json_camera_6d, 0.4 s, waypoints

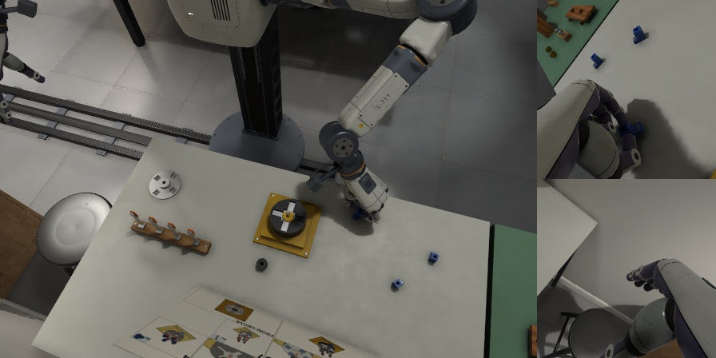R -527 -174 759, 7 48 87, -32 84 -44, 96, tips 15 -12 123, 21 106 124, 4 106 125, -13 107 122, -28 104 102. L 226 84 874, 6 49 87, -74 -57 37, 3, tips 18 -33 106, 18 -58 108, 6 -43 71, -10 -40 63, -21 -39 56. Camera 834, -7 -48 -87
{"right": {"position": [-0.527, -0.174, 0.759], "rotation": [0.944, 0.252, -0.212, -0.322, 0.838, -0.439], "gripper": 0.096, "thumb": [0.015, -0.012, 0.123], "index": [0.021, 0.106, 0.124], "middle": [0.004, 0.106, 0.125], "ring": [-0.013, 0.107, 0.122], "little": [-0.028, 0.104, 0.102]}, "left": {"position": [0.226, 0.084, 0.874], "rotation": [-0.675, 0.664, -0.322, -0.736, -0.568, 0.370], "gripper": 0.003, "thumb": [0.018, -0.033, 0.106], "index": [0.018, -0.058, 0.108], "middle": [0.006, -0.043, 0.071], "ring": [-0.010, -0.040, 0.063], "little": [-0.021, -0.039, 0.056]}}

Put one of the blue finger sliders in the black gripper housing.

{"right": {"position": [-0.527, -0.174, 0.759], "rotation": [0.944, 0.252, -0.212, -0.322, 0.838, -0.440], "gripper": 0.096, "thumb": [0.015, -0.012, 0.123], "index": [0.021, 0.106, 0.124], "middle": [0.004, 0.106, 0.125], "ring": [-0.013, 0.107, 0.122], "little": [-0.028, 0.104, 0.102]}, "left": {"position": [0.225, 0.081, 0.869], "rotation": [-0.675, 0.665, -0.321, -0.735, -0.568, 0.370], "gripper": 0.000, "thumb": [0.018, -0.038, 0.103], "index": [0.020, -0.050, 0.104], "middle": [0.006, -0.043, 0.066], "ring": [-0.010, -0.040, 0.059], "little": [-0.021, -0.040, 0.053]}}
